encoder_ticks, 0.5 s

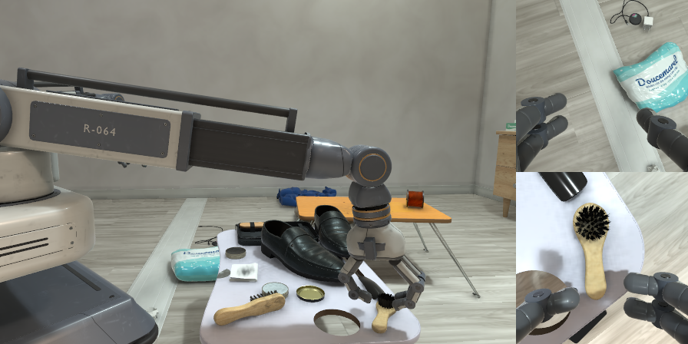R joints 47 82 156 0 -72 32, 468 -618 301, 11 -13 -99, 18 -97 15, 35, tips 0 -27 129, 12 25 130, -12 25 130. L joints 22 97 47 0 -72 90, 575 388 457, 39 17 -91, 38 -92 -1, 64, tips 0 41 145, 12 -40 147, -12 -40 146. Torso joints 114. Camera -79 -808 608, 75 65 -14, 66 -76 0
2581,2980,156,2043,1229,2414,35,0,-27,129,12,25,130,-12,25,130,2303,3149,47,2045,1232,3071,64,0,41,145,12,-40,147,-12,-40,146,114

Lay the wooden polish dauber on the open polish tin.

2580,2961,196,2041,1138,2415,35,0,-27,129,12,25,131,-12,26,130,2303,3149,47,2045,1232,3071,64,0,41,145,12,-41,147,-12,-40,146,114
